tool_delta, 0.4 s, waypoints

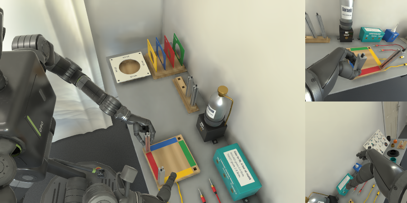R 90 659 208, 64 48 60, 69 -1 -73, 96, tips 15 -12 123, 21 106 124, 4 106 125, -13 107 122, -28 104 102. L -26 1030 547, 26 70 -66, -92 -2 -38, 15, tips 15 -30 124, 23 -60 125, 6 -60 126, -10 -43 56, -21 -40 52. Base. Camera 1130, 0 80 59, 100 0 0

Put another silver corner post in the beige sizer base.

R500500500 L500501497500500500503t500501500i500497500m500498500r500501499l500500500 B500500500
